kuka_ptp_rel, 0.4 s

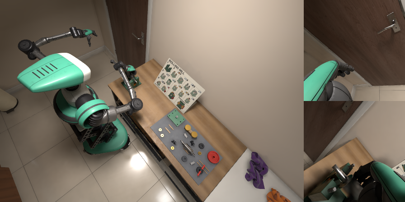R joints 68 13 -67 103 32 -100 57, 472 52 133, -1 -12 -99, 98 20 -3, 36, tips 15 21 124, 21 74 125, 4 71 126, -12 68 122, -28 70 109. L joints 77 116 -62 131 66 -63 54, 385 485 257, 18 11 -98, -85 -48 -21, 96, tips 15 12 123, 21 -106 124, 4 -106 125, -13 -107 122, -28 -104 102. Torso joints 307. Base. Camera 42 -647 1187, 35 31 -88, 76 -64 7

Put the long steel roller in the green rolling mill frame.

R: PTP_REL {A1 -0.75, A2 -0.67, A3 -1.98, A4 -1.64, A5 -1.45, A6 0.50, A7 -0.25}
R: GRIP(22.0)
R: SET_thumb({thumb_x -1.1, thumb_y 0.8, thumb_z -0.4})
R: SET_ring({ring_x -0.5, ring_y -1.2, ring_z -1.3})
L: PTP_REL {A1 0.00, A2 -0.02, A3 0.04, A4 0.05, A5 -0.01, A6 -0.07, A7 0.04}
